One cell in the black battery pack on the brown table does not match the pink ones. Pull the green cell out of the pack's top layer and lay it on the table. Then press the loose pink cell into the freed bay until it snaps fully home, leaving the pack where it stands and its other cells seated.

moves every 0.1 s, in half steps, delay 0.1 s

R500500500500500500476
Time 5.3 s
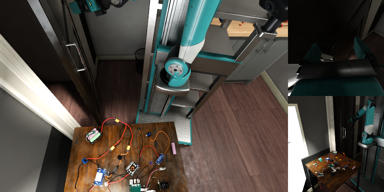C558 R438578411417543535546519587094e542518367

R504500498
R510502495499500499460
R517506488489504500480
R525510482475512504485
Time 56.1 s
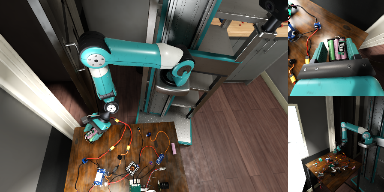C558 R441683307445562444427497568056e462578345

hold
hold
hold
hold
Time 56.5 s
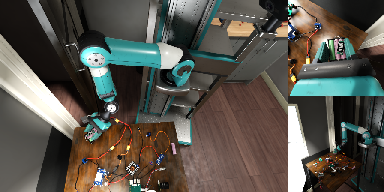C558 R441683307445562444427497568045e462578345

hold
hold
hold
hold
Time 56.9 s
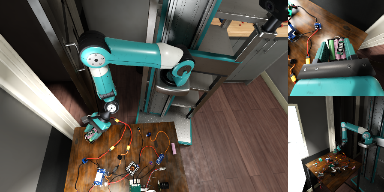C558 R441683307445562444427497568045e462578345

hold
hold
hold
hold
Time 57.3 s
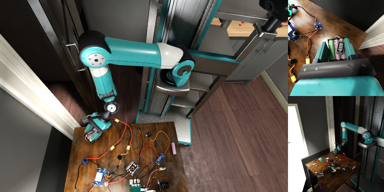C558 R441683307445562444427497568045e462578345

R500506500
hold
hold
hold
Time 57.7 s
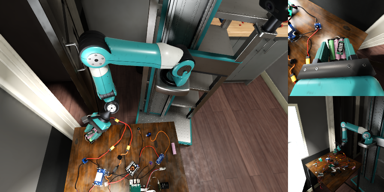C558 R441683307445562444427497568045e462578345

hold
hold
hold
hold
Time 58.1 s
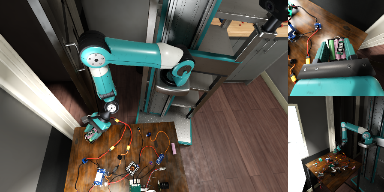C558 R441683307445562444427496568045e462578345

hold
hold
hold
R500506500500500500504
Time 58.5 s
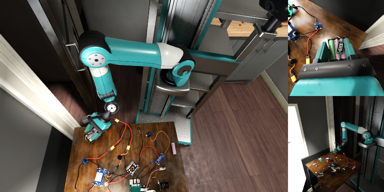C558 R441683307445562444427496568044e462578345

hold
hold
hold
hold
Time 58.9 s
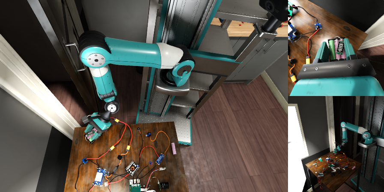C558 R441682307444561444427496568044e462578345

hold
hold
hold
hold
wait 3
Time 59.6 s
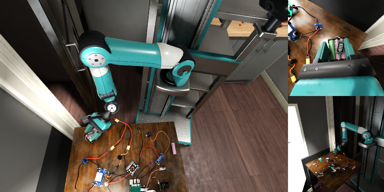C558 R441682307444561444427496568044e462578345

hold
hold
hold
hold
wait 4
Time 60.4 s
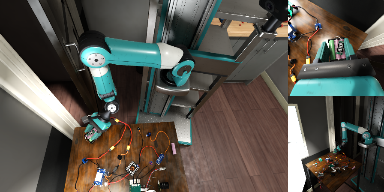C558 R441682307444561444427496568043e462578345

hold
hold
hold
hold
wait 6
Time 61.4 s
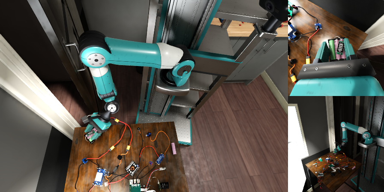C558 R441682307444561444427496568043e462578345

R499504501
R499498501500500497510
R499490501501500499507
R499482499
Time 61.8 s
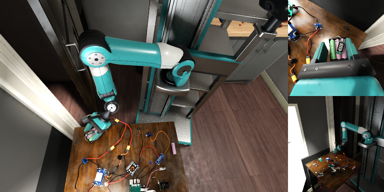C558 R441682307445562444427497568053e462578346

R501478499501500501500
R501480499504500504500
R505486494509500508500
R510492490513500512490
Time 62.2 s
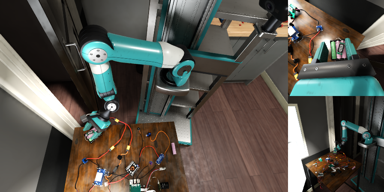C558 R441678307443562446427493568050e465573344

R515496484516500518500
R518500484519500521494
R519504485519500521500
R512498487515500517500
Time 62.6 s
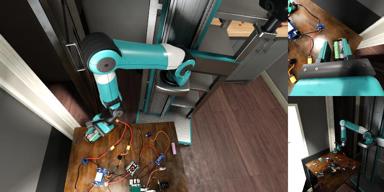C558 R445678303435560454429473565034e473570327

R505496491507500510500
hold
hold
hold
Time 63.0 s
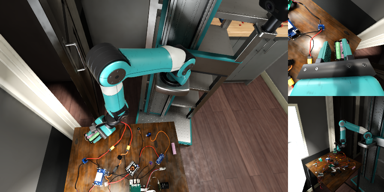C558 R446677302432559456430468564034e477570321

R499516499500504500485
R497528497500506500500
R496526499500506500500
R494516503
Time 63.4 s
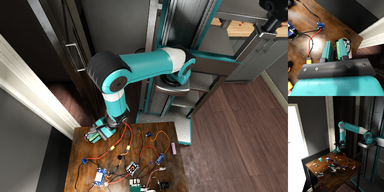C558 R445681301431559457432469566019e478573318

R497510503
R496504504
hold
hold
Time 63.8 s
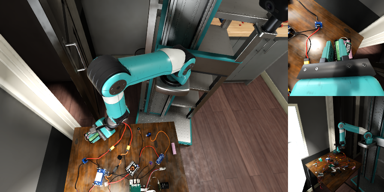C558 R444682302431559458433468567019e477576317

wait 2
R499502501
R496504504499502501500
R496504504
R497504503
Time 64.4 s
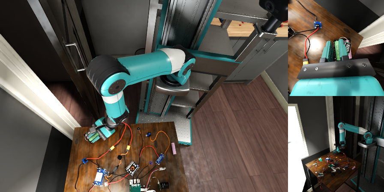C558 R444683303430558458433468568019e477577317

hold
hold
hold
R501502501500500500497
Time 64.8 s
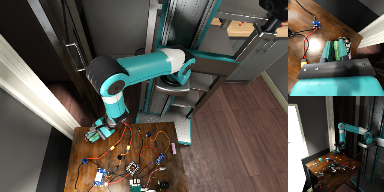C558 R443683303430558458434468568019e476577317

hold
R500504500
R500508500
R499516501
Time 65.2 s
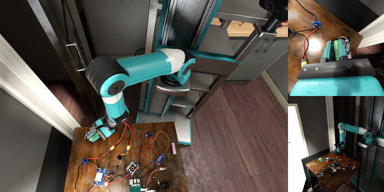C558 R444683303430558458434468568016e476577317

R499522501501500499500
R497524503
hold
hold
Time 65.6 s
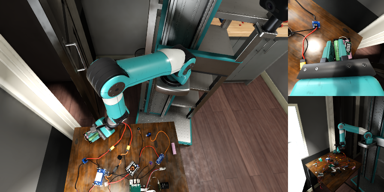C558 R443684303429556458434467567017e476578317

hold
R503522500500502494490
hold
hold
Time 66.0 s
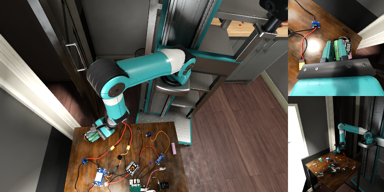C558 R443684303428556458434466567017e476579316

hold
hold
R501522501
hold
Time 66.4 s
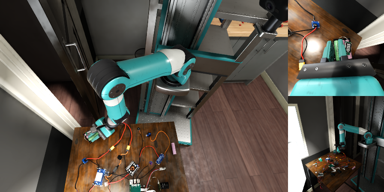C558 R443684303428556458434466567016e476579316

hold
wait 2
R503522500
hold
hold
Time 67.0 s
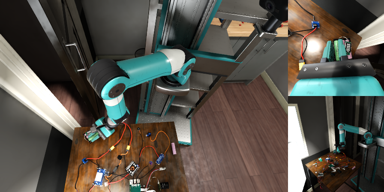C558 R443684303428556458434466568016e476579316

hold
hold
hold
hold
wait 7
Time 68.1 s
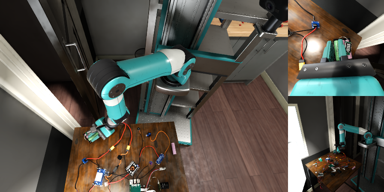C558 R443684303428556458434466568016e476579316

hold
hold
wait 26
R503518500
R503510500
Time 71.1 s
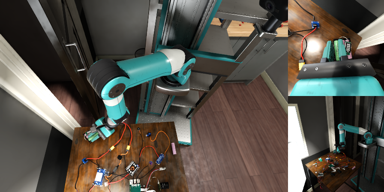C558 R443684303428556458434466568016e476579316

R503504500
R503498500
R503494500
R501486499501500499500
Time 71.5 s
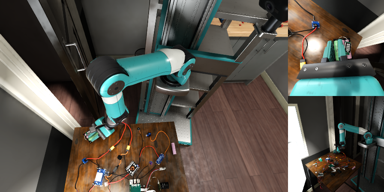C558 R443683303429558459434468568014e476577318

R500488500
R499496499
R500498500
hold
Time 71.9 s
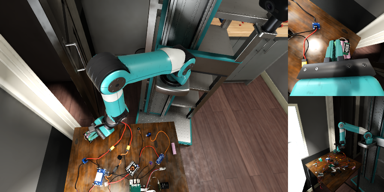C558 R443681303430558459434468568004e477575318

hold
R499490501499500499500
R497482503496498496526
R493484507493498490500
R490492510488500486540
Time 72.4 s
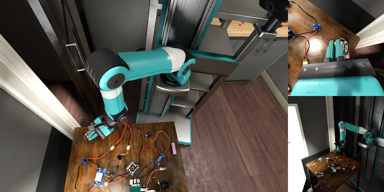C558 R443679304431559457433471568021e474571325

R488498513484500485528
R486504515484498485500
R486510512488498489500
R492514506493500493500
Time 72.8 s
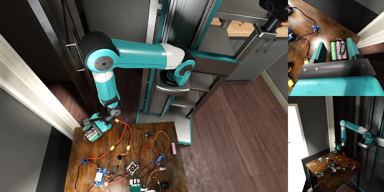C558 R440679306437561452431483570058e468571336

R497510503496500496500
hold
hold
hold
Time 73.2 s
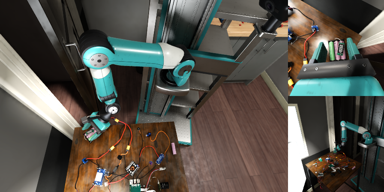C558 R439680307439561450430488570058e465574341

hold
R500508500
R501514501500502500500
R501514501
R501510499
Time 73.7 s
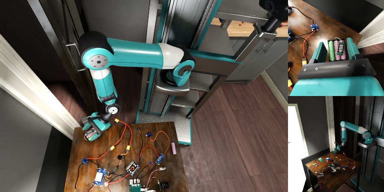C558 R440682308439561450431488571058e464576340

R500506500
hold
hold
R500500500500500500490
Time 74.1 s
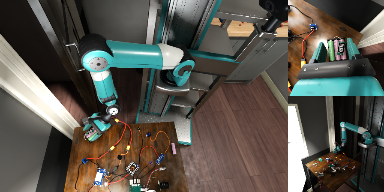C558 R440683308438561450431488571058e464577340

hold
R501500499
hold
hold
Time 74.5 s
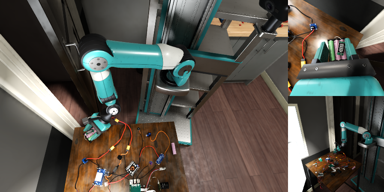C558 R440683308438561450431488571049e464577340

R503500497
R504500496
R508500494
R508500494
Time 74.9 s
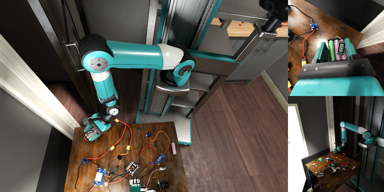C558 R440683307438561450431488571049e465577339

R507500493
hold
R503500497
hold
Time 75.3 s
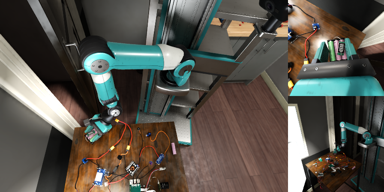C558 R441683306438561450431488571049e465577337

hold
hold
R500502500501496501500
R499504501501490501500
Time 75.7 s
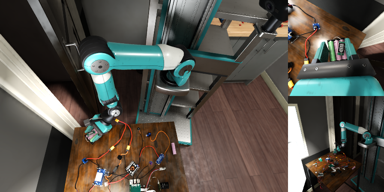C558 R442683306439561450430487570049e465577337

R499506501
R499508501
R500512500501498501500
R500516500
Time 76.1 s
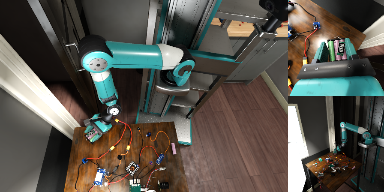C558 R441683306440561448428487568049e464578340

R500516500501500501500
hold
hold
R499516499501500499496
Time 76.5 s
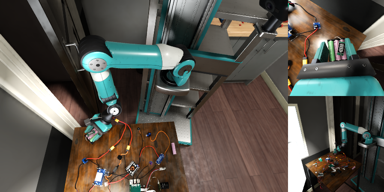C558 R441683306440560447428487568049e463579341

R499518499501500496493
R499520499
R500524500501500499491
R501526499
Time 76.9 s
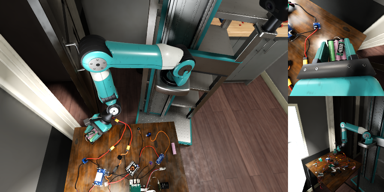C558 R441683306440560447428488568045e463579341

R501528499
R501530499
hold
hold
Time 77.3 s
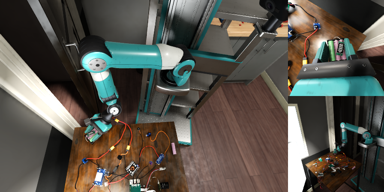C558 R441683306439559447428488568045e463580342

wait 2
R500526500501498493500
R500520500498498490500
R500516500497498489500
R500514500495500487500
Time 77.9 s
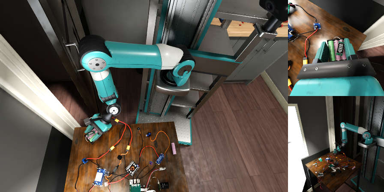C558 R441683306440559446428489568045e462580343

R499512501493500487500
R499510501493500487500
hold
hold
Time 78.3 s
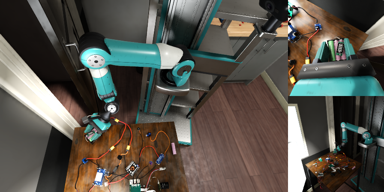C558 R441683306444560443427497568044e462579346

R500512500496500493500
R499512501491500489500
R499512501491500486500
R499512501491500486500
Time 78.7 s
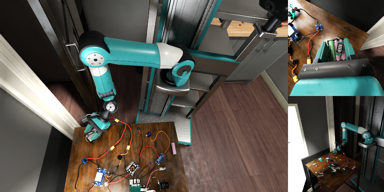C558 R441683306446560441427502568044e461580348

R499514501491500486504
R499514501493500487500
hold
hold
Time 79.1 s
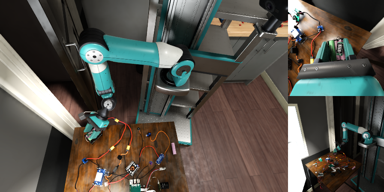C558 R440683307451560437428512568037e460581352

hold
hold
hold
R501502499506496505500
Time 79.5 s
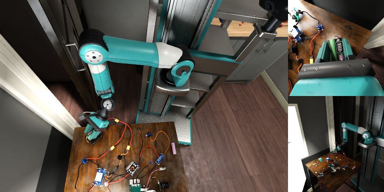C558 R440684307452561437428513568037e460581352

R501498499513494515500
R503494497516496518500
R503492497516498518500
R503492497516500518500
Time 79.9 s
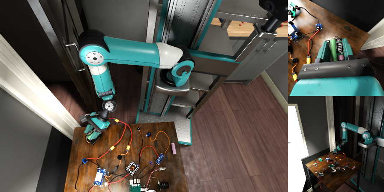C558 R440683306448561441425500566037e461580349

R503492497515500517500
R503492497513500515500
R503490500512500514500
R503490497512500514500
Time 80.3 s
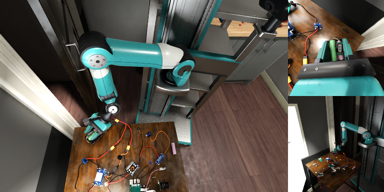C558 R441681306440560447426483565037e464576341

R501492499510500512500
R501496499
hold
hold
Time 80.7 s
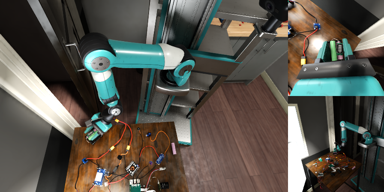C558 R441680306437559450427476564037e466574337

R501500499
R503502497500500500496
hold
R504502498500500500495
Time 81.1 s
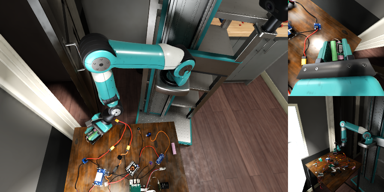C558 R442680305437559450427476564033e467574337

hold
R503502497500500500497
R503502497
R504500496500500500496
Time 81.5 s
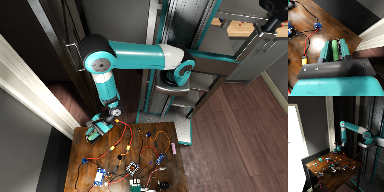C558 R442680305437559450427476564027e467574336

R503500497
R503500497500500500496
R504502498
hold
